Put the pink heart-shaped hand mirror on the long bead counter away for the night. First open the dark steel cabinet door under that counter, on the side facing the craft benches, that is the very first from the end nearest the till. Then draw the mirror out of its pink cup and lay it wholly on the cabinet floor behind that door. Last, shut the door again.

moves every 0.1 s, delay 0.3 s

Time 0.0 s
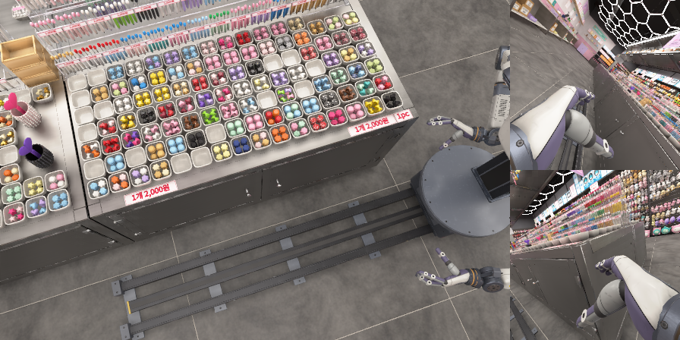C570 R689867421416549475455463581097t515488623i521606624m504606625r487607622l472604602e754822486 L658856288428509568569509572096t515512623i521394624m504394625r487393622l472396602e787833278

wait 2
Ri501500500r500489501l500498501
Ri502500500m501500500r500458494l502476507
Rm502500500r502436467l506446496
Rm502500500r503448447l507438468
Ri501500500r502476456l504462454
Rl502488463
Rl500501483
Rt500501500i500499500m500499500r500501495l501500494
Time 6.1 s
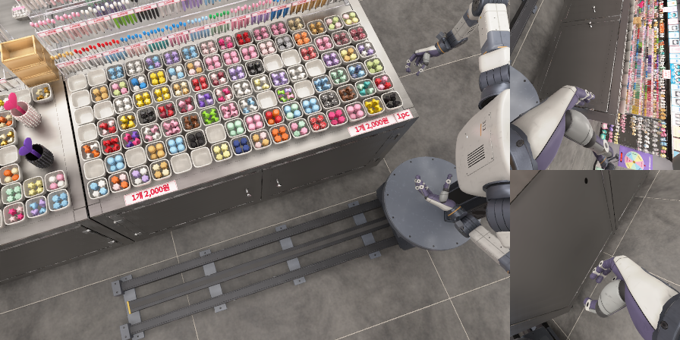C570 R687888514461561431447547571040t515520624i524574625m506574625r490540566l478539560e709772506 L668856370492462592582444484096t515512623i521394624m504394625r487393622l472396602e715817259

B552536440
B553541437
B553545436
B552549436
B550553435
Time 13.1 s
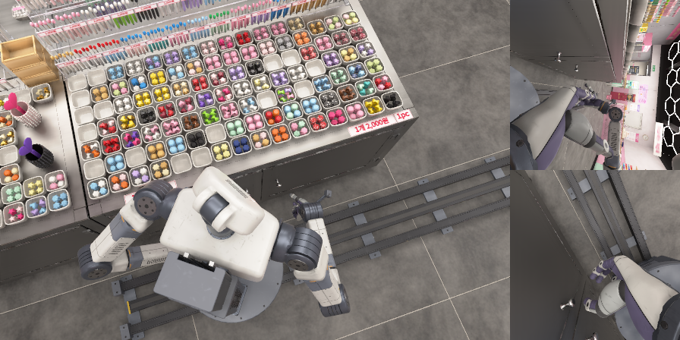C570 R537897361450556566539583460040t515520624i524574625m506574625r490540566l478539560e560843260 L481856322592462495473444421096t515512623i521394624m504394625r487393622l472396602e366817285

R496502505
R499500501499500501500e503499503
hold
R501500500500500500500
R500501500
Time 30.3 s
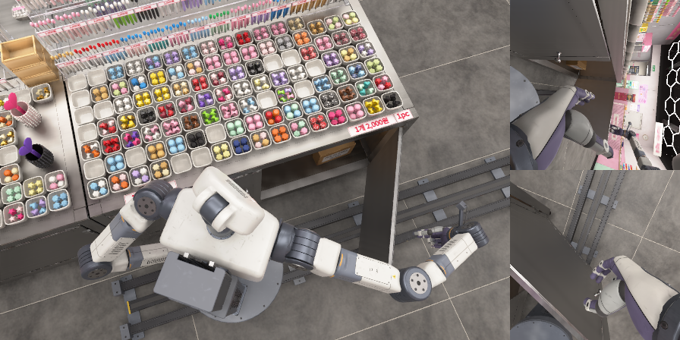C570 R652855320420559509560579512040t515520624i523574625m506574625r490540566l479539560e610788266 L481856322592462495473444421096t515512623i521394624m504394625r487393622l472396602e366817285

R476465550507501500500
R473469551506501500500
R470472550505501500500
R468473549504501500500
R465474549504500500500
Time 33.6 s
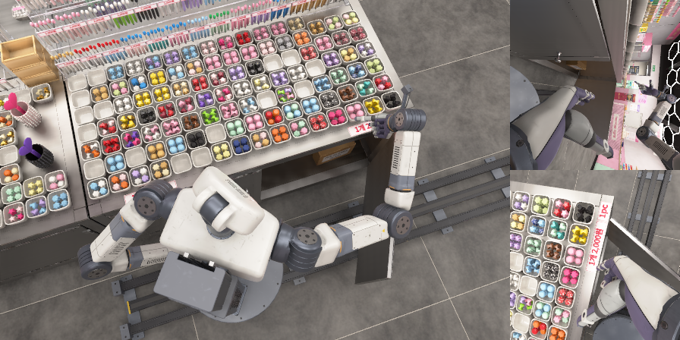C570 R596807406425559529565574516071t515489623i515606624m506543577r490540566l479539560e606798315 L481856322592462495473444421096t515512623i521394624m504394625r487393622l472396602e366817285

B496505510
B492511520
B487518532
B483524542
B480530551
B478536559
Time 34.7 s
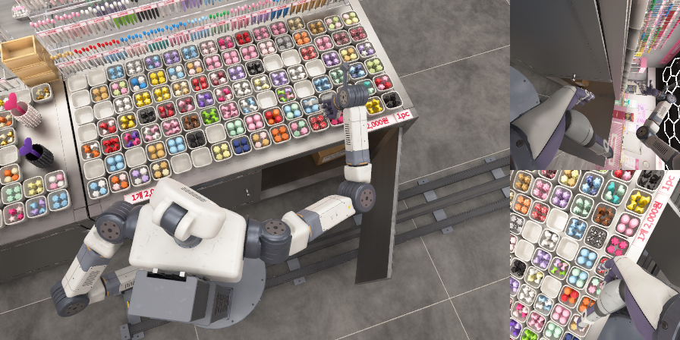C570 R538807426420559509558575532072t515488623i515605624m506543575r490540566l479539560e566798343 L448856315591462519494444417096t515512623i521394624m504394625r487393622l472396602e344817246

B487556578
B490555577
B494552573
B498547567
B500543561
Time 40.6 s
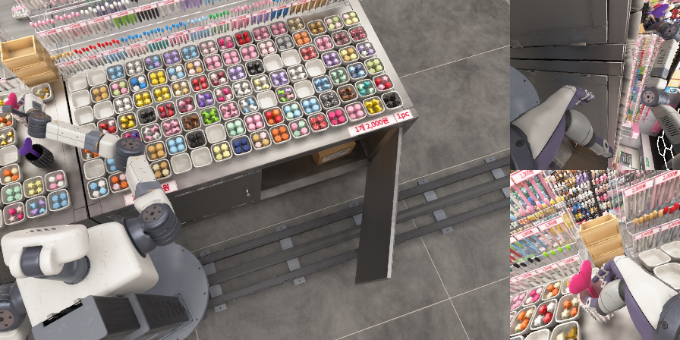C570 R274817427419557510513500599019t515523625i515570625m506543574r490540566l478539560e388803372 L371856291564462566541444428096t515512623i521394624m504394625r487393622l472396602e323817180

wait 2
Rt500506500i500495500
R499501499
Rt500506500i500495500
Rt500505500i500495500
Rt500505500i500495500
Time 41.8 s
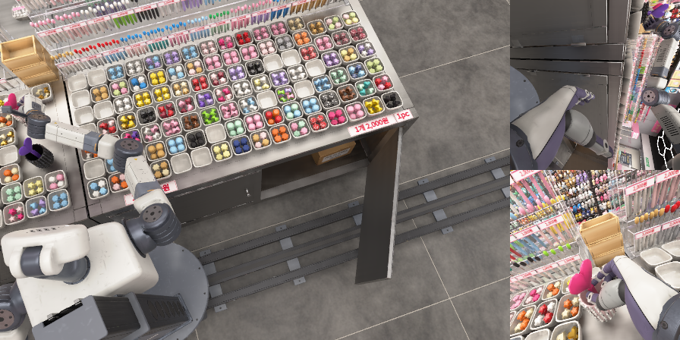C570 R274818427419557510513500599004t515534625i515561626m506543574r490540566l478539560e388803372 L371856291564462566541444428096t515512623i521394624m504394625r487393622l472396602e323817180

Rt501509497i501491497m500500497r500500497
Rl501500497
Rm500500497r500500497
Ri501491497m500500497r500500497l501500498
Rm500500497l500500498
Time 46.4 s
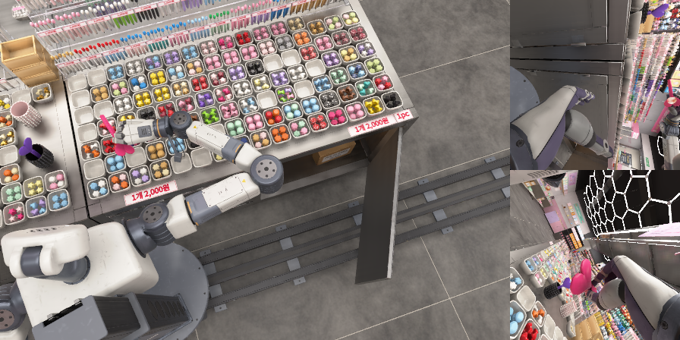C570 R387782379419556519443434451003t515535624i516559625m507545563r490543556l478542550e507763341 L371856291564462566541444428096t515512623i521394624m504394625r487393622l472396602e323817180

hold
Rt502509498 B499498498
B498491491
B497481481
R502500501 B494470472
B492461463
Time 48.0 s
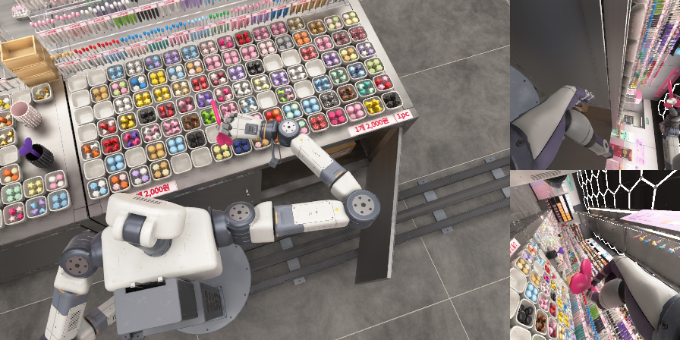C570 R483782390432556547429434475003t516535625i516559625m507545563r490543556l478542550e585763309 L436856313584462539513444418096t515512623i521394624m504394625r487393622l472396602e354817230

B511459460
B510468467
B508477476
B505487486
hold
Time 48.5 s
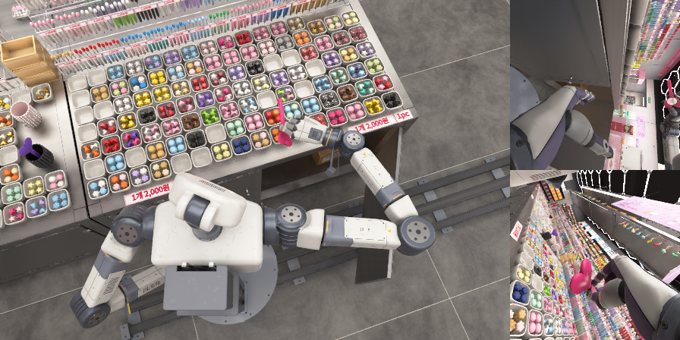C570 R529782389441556559426434488003t516535625i516559625m507545563r490543556l478542550e612763293 L469856323590462523498444417096t515512623i521394624m504394625r487393622l472396602e371817255

hold
hold
hold
hold
R500501500 L500501500
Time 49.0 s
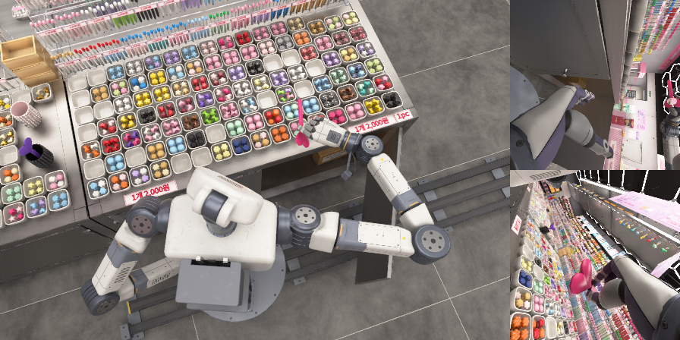C570 R537782389443556561425434491003t516535625i516559625m507545563r490543556l478542550e615763291 L475856324590462520495444417096t515512623i521394624m504394625r487393622l472396602e374817258

R500504500e500505500 L500505500e500505500
R500511500e500512500 L500511500e500512500
R500518500e500519500 L500518500e500519500
R500524500e500522500 L500524500e500523500
R500529500e500524501 L500529500e501526502
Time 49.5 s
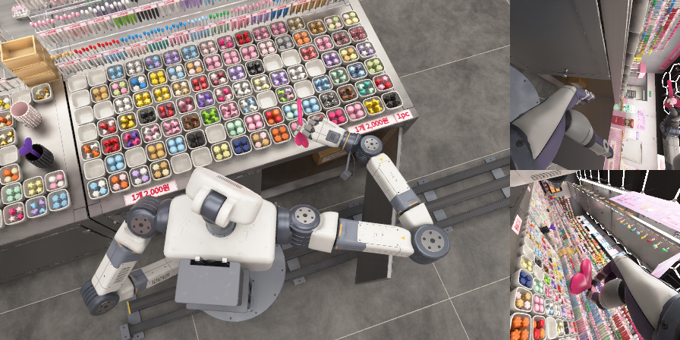C570 R537783389443556560425434491003t516535625i516559625m507545563r490543556l478542550e616765291 L475857324590462520495444417096t515512623i521394624m504394625r487393622l472396602e374819259

R500527500e500523500 L500527500e501525501
R500524500e500523500 L500525500e501524501
R500522500e500522500 L500523500e500523500
R500522500e500522500 L500521500e500522500
R500521500t500509497e500522500 L500520500e500521499
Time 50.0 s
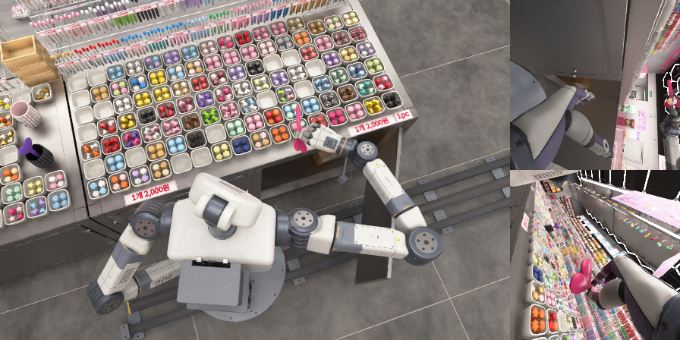C570 R537795389443556561425434491003t516535625i516559625m507545563r490543556l478542550e616774291 L475869324590462520495444417096t515512623i521394624m504394625r487393622l472396602e374829259

R500521500e500522500 L500521500e500521500
R500521500e500521500 L500522500e500522500
R500522500e500522500 L500522500e500522500
R500521500e500523499 L500521500e500522500
R500517500e500522499 L500517500e499519499
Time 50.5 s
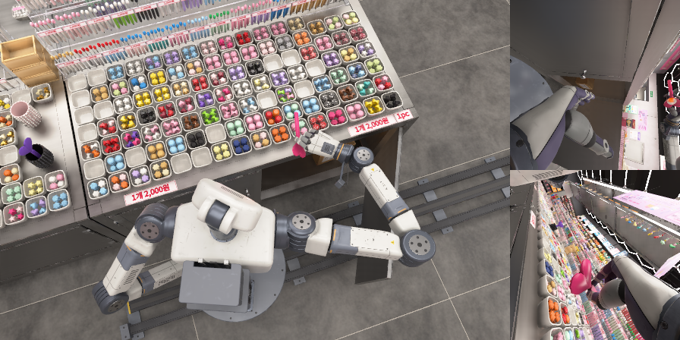C570 R537806389443556561425434491003t515535624i516559625m507545563r490543556l478542550e616786291 L475880324590462520495444417096t515512623i521394624m504394625r487393622l472396602e374841259

R500510500e500516499 L500511500e498514498
hold
hold
hold
hold
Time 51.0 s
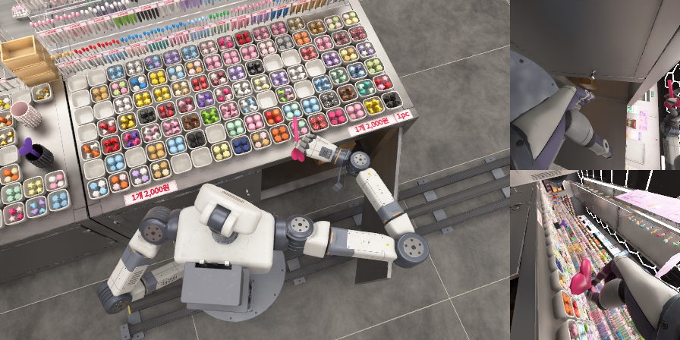C570 R537815389443556561425434491003t515535624i516559625m507545563r490543556l478542550e616797291 L475889324590462520495444417096t515512623i521394624m504394625r487393622l472396602e374851258

R500501500
R500502499 L500500500
R503505490502497498500
R507510480504493495500
R511516469506489492500
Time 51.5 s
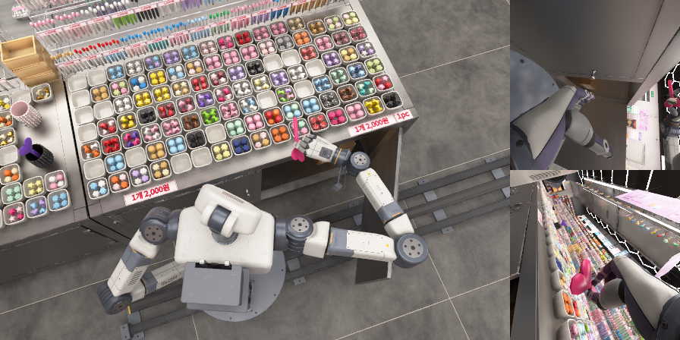C570 R537815389443556561425434491003t515535624i516559625m507545563r490543556l478542550e616796291 L475889324590462520495444417096t515512623i521394624m504394625r487393622l472396602e374851258

R513522463507486489500
R515529459509484488500
R516534457511482487500
R516539459512482487500e494494485
R515543463512483488500e496497490
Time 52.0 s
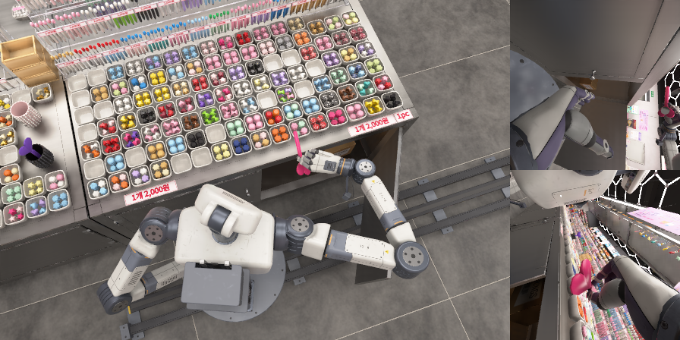C570 R541823375441558556421445473003t515535624i516559625m507545563r490543556l478542550e614793283 L475889324590462520495444417096t515512623i521394624m504394625r487393622l472396602e374851258

R513549470512484488500e499500498
R511554477513486489500
R507558487513488490500
R505559497512492491500
R501559507510496492500
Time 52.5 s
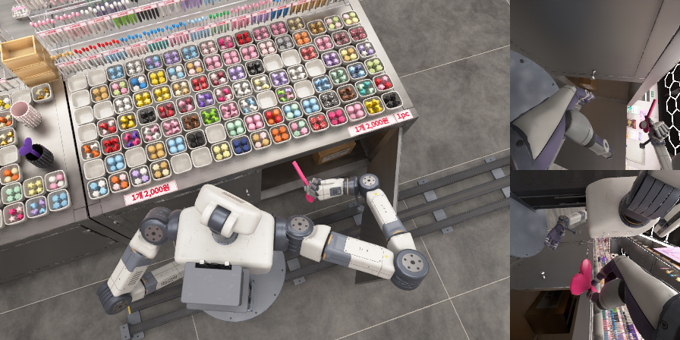C570 R548845357438559552424471441003t515535624i516559625m507545563r490543556l478542550e611790276 L475889324590462520495444417096t515512623i521394624m504394625r487393622l472396602e374851258

R499558515509499493500
R496555521508502494500
R495552526506504495500
R493550530505506496500
R492548533504508496500
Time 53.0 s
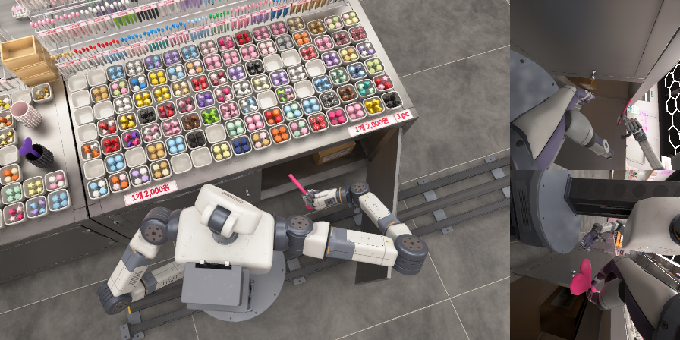C570 R550874359440556557428494431003t515535624i516559625m507545563r490543556l478542550e615796288 L475889324590462520495444417096t515512623i521394624m504394625r487393622l472396602e374851258

R490546536503510496500
R489544537502511497500e495528540
R489543539501513497500e492529539
R489541541500514497500
R488540540499515498500
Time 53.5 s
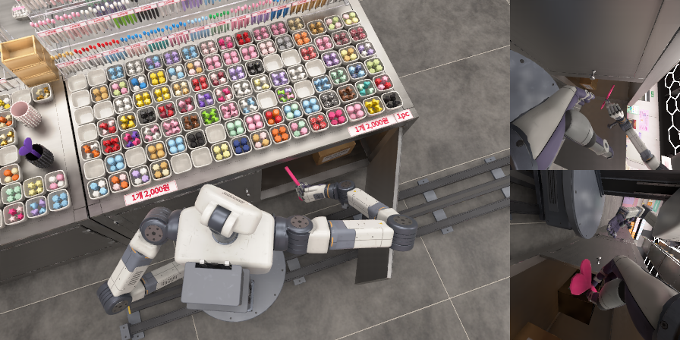C570 R545901378453555569419504442003t515535624i516559625m507545563r490543556l478542550e616813312 L475889324590462520495444417096t515512623i521394624m504394625r487393622l472396602e374851258

R487538542499516499500
R486538543497518499500
R486537544496519499500
R485536543495521499500
R485536544493523500500
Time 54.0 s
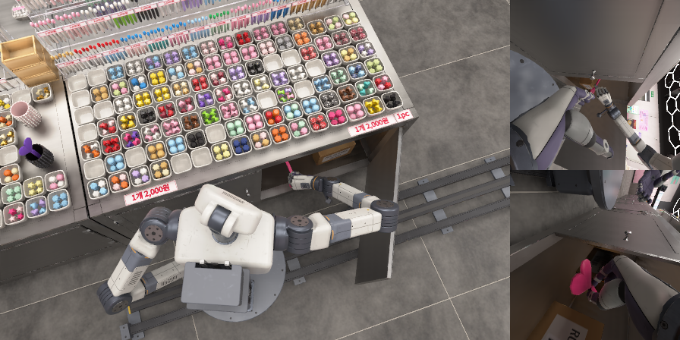C570 R540922399475558578406506465003t515535624i516559625m507545563r490543556l478542550e608832328 L475889324590462520495444417096t515512623i521394624m504394625r487393622l472396602e374851258

R485535543491525501500
R486534542489526501500
R488531534488526503500
R490528528487526504500
R493528518487523504500
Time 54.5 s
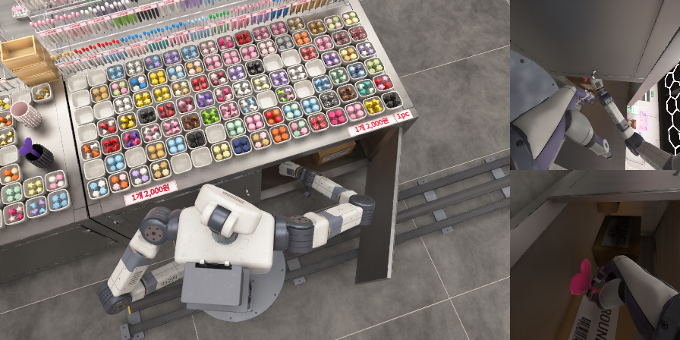C570 R534942421505569573400504503003t515535624i516559625m507545563r490543556l478542550e592852338 L475889324590462520495444417096t515512623i521394624m504394625r487393622l472396602e374851258

R495530511488519504500
R498534504493511503500t502508497
R500535502
R500534500500501501500
R500529501
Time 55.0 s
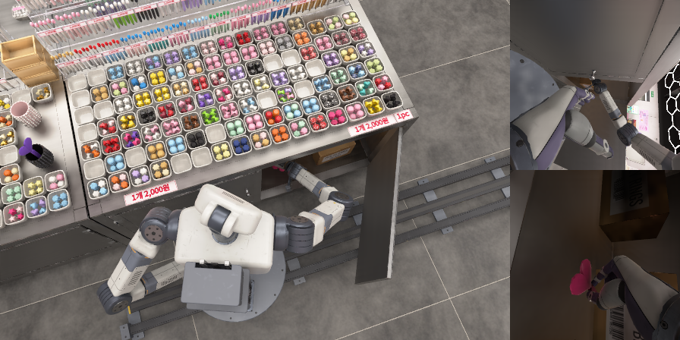C570 R531956428522582553407502536003t515535624i516559625m507545563r490543556l478542550e579862343 L475889324590462520495444417096t515512623i521394624m504394625r487393622l472396602e374851258

R500522500
R500515500
R500508500
hold
hold
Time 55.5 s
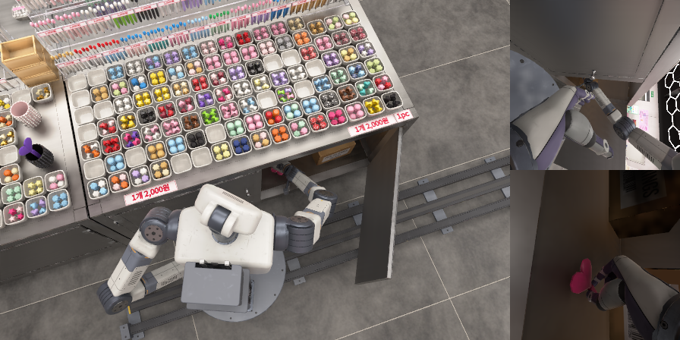C570 R531972428522583552407501537003t516535624i516559625m507545563r490543556l478542550e564869347 L475889324590462520495444417096t515512623i521394624m504394625r487393622l472396602e374851258

R500500500
hold
R500501500
R500503500
R500504500
R500505500
R500506500
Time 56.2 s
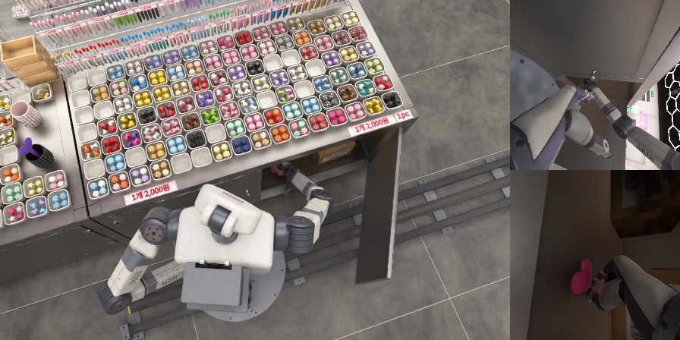C570 R531973428522583552407501537003t516535624i516559625m507545563r490543556l478542550e562869347 L475889324590462520495444417096t515512623i521394624m504394625r487393622l472396602e374851258

R500506500
R500505501
R500505501
R500500499
hold
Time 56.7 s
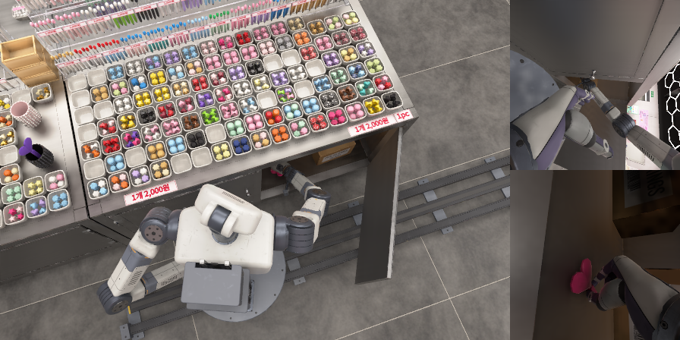C570 R531975428522583552407501537003t516535624i516559625m507545563r490543556l478542550e559870348 L475889324590462520495444417096t515512623i521394624m504394625r487393622l472396602e374851258

hold
hold
hold
hold
Rt500505499i501496499
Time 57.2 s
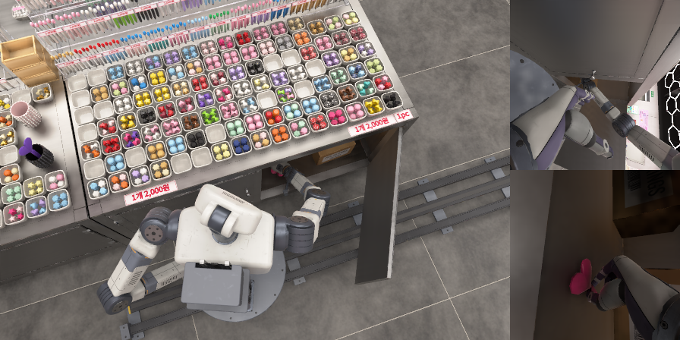C570 R531975428522582552407501537003t516534624i516559625m507545563r490543556l478542550e559870348 L475889324590462520495444417096t515512623i521394624m504394625r487393622l472396602e374851258

Rt500501500i500499500
Rt500498500i500502500
Rt500496500i499504500
Rt500491500i499510500m500500502r500499502l500499501
Rt500491500i499512500m500500504r500496503l501497503
Rt500494500i500511500m500499504r500498506l500498504
Ri500503500m500499507r500499504l501498506
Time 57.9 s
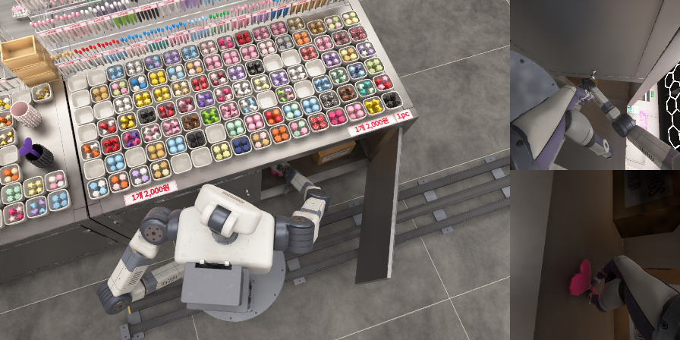C570 R531975428522583552407501537010t515529624i515563625m507545563r490543556l478542551e559870348 L475889324590462520495444417096t515512623i521394624m504394625r487393622l472396602e374851258

Ri500499500m499499507r500500503
Rr500501504l501500504
hold
Rm500500502r500500503l500500502
hold
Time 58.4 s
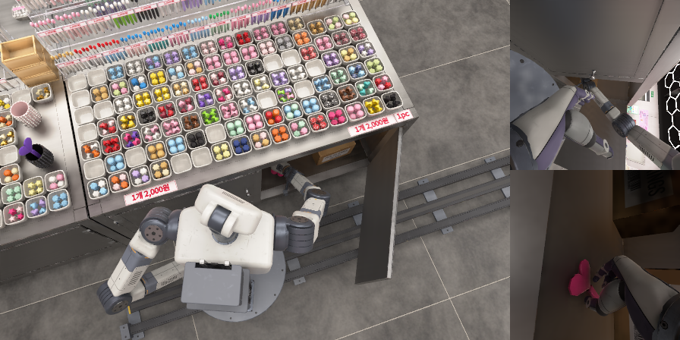C570 R531975428522583552407501537019t515523624i515571625m506543572r490540562l479539557e559870348 L475889324590462520495444417096t515512623i521394624m504394625r487393622l472396602e374851258

hold
R500498500r500500501 L500498500
R500492500e500492501 L500492500e500492500
R500484500e498483501 L500484500e500484500
R500476501e500477500 L500477500e500477500
R500472500e507476498 L500473500e499475499
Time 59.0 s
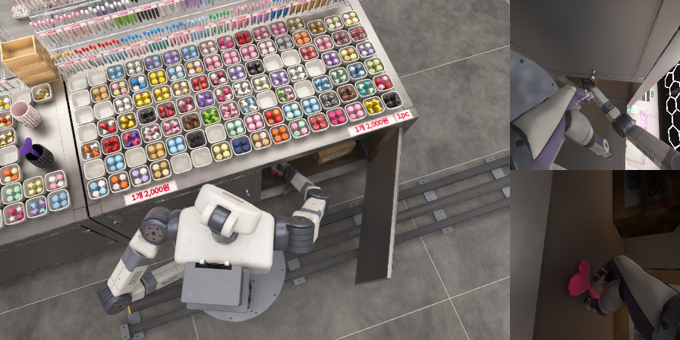C570 R530974428522583552407501537019t515523624i515571625m506543574r490540566l478539559e560869348 L475888324590462520495444417096t515512623i521394624m504394625r487393622l472396602e374850258

R501473500e507476498 L500473500e499475499
R500476500e503477499 L500476500e499477500
R499479500e499479500 L500479500e500479500
R499479500e499479500 L500479500e500479500
R500480499e498479501 L500480500e501479500
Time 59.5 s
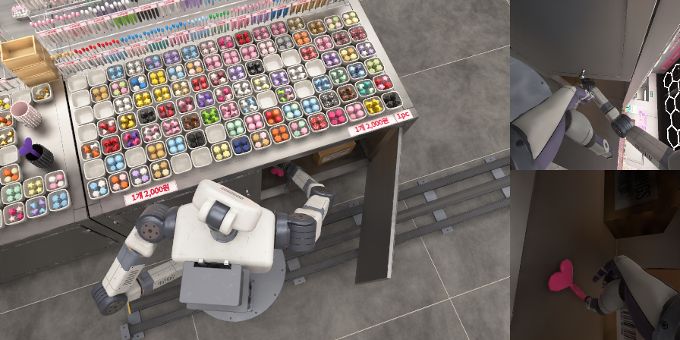C570 R531961429522583552407501537019t515523624i515571625m506543574r490540566l478539559e562857348 L475875324590462520495444417096t515512623i521394624m504394625r487393622l472396602e373838258

R500484499e492480503 L500484500e502481501
R500491500e491487503 L500491500e502488502
hold
hold
hold
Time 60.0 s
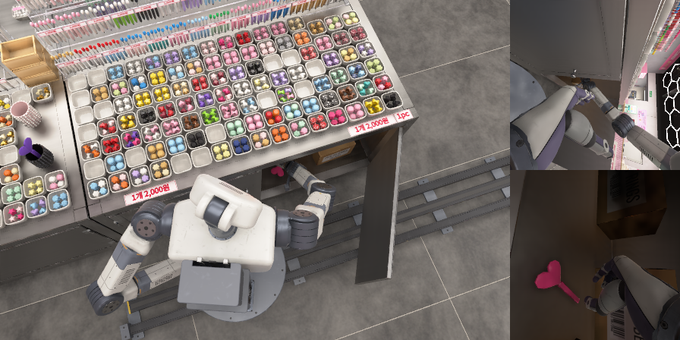C570 R530952428522583552407501537019t515523624i515571625m506543574r490540566l478539559e559847348 L475866324590462520495444417096t515512623i521394624m504394625r487393622l472396602e374828258

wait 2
Rt500498501i500503501m500500503
Rt499488502i502514502m499500516
Rt500476501i504524501m498517538
Rt500470498i504528498m499549546
Rt501476497i503520497m500560533
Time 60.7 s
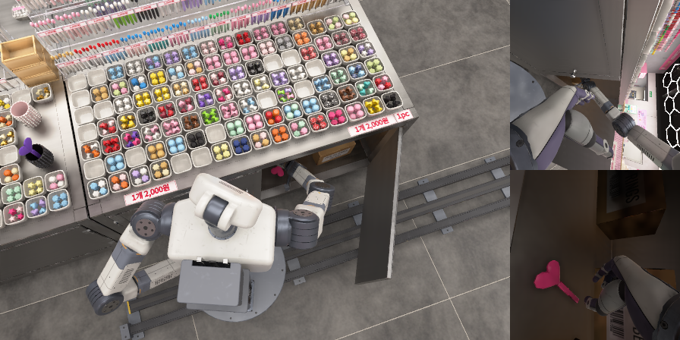C570 R531952428522583552407501537021t515522625i515573626m506543576r490540566l478539559e559847348 L475866324590462520495444417096t515512623i521394624m504394625r487393622l472396602e374828258

Rt500486497i505512498m502541513
Rm502523501
hold
hold
hold
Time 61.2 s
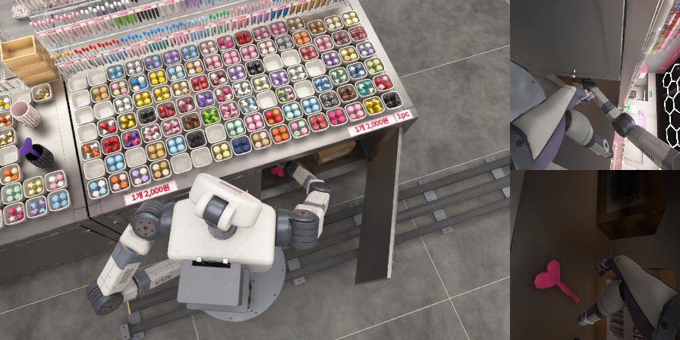C570 R531952428522583552407501537097t515489623i521605624m506599626r490540566l478539559e559847348 L475866324590462520495444417096t515512623i521394624m504394625r487393622l472396602e374828258

hold
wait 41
R499500492501495496500t500508502i500494501m500495500
R498499483502490491500t500517502i500485501m500488500
R499498471504485486500t500516501i501486501m500488500
R499497462504482483500t500511500i501489500m500488500
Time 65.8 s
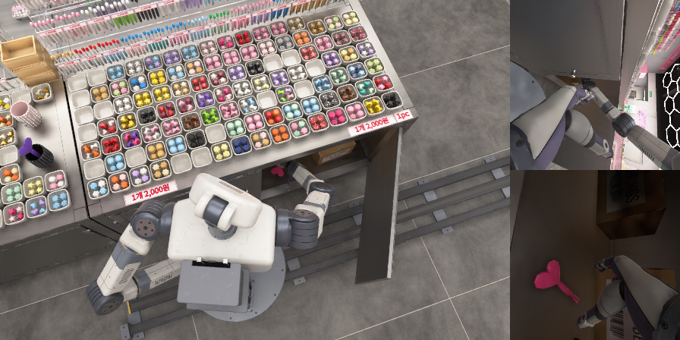C570 R530952428522582552407502537097t515488623i523606624m506606625r490540566l478539559e559847348 L475866324590462520495444417096t515512623i521394624m504394625r487393622l472396602e374828258

R502495452504479481500t500510500i500489500m500488500
R505493447504478479500t500513500i500489500m500488500
R510491440503478478500t500513500i500489500m500488500
R512490437502479477500i500495500m500488500
R516489436501480478500t500502500i500495500m500495500
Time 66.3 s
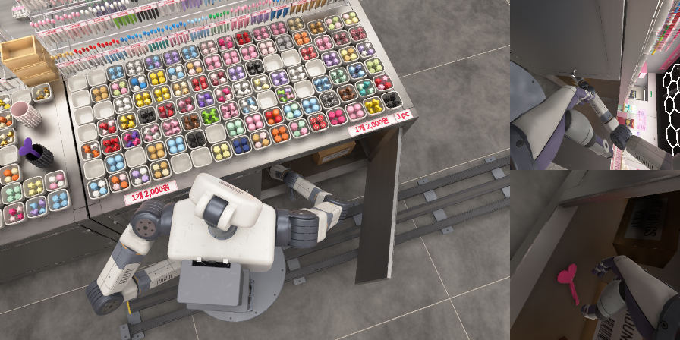C570 R531950408526571566405531505059t515511625i524583626m506585625r490541566l478539559e575848331 L475866324590462520495444417096t515512623i521394624m504394625r487393622l472396602e374828258

R517489436500481480500t500498500i500499500
R520488437499483481500t500503499i500496499m500499499r500500499l501500499
R521488438499484482500t500502500i500498500m500498500r500499500l501500500
R523488439498485483500t500504500i500497500m500497500r500500499
R525488438498486483500t500499500i500501500m500501500r500500501
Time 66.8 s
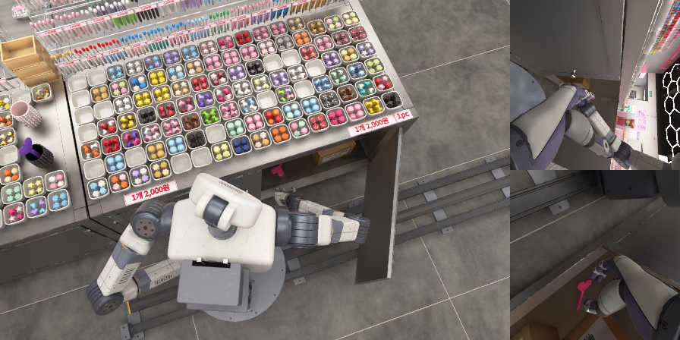C570 R539944376526559576426563476044t515518624i524576625m506576625r490540566l479539559e590841314 L475866324590462520495444417096t515512623i521394624m504394625r487393622l472396602e374828258

R527487440498487484500t500499500i500499500m500499500
R528487440498487485500t500499500i500501500
R529486441498486485500
R529486441498486485500
R531486441498487486500
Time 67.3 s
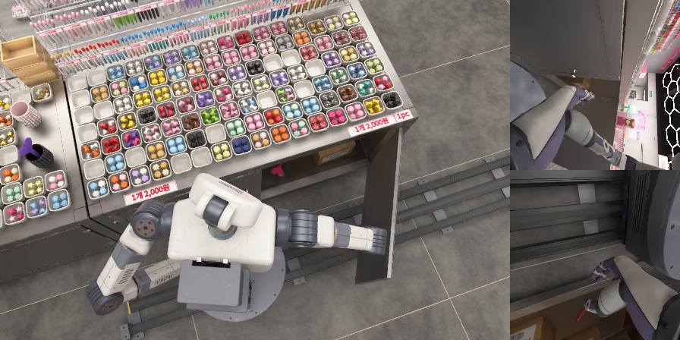C570 R552937345523555580455579458040t515520624i524574625m506574625r490540566l479539559e601829302 L475866324590462520495444417096t515512623i521394624m504394625r487393622l472396602e374828258

R532486442498487487500
R533485443498487487500i500499500
R533485445498487488500
R535484445497486488500
R537484445497486488500
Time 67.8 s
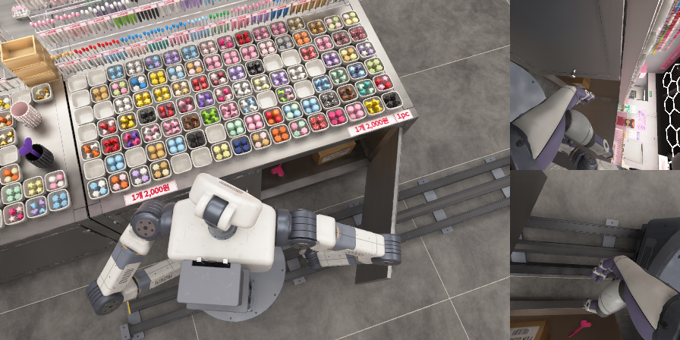C570 R567929315516553583487585448040t515520624i524574625m506574625r490540566l479539559e607817293 L475866324590462520495444417096t515512623i521394624m504394625r487393622l472396602e374828258

R539484446498485489500
R539484447498485489500
R541483449498484489500e503489496
R542482450498483490500
R546481453499482490500
